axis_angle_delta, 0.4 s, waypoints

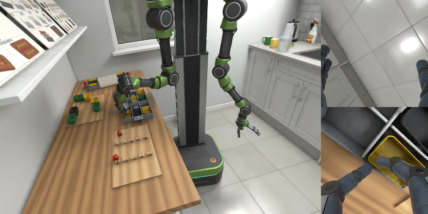R 192 -533 917, -5 -5 -100, 61 79 -7, 20, tips 0 -12 145, 12 12 146, -12 37 147. L 196 383 551, 29 41 -87, -50 -71 -50, 126, tips 0 75 145, 12 -74 147, -12 -74 147. Base. Camera 1204 -315 1539, -85 3 -53, 10 99 -10

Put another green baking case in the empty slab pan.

right position: 0.0 -0.2 1.7; gripper: 2.2; thumb: 0.0 -0.1 0.0; index: 0.0 0.1 0.0; middle: 0.0 0.0 0.0
left position: 0.0 0.0 0.0
base: 0.0 0.0 0.0
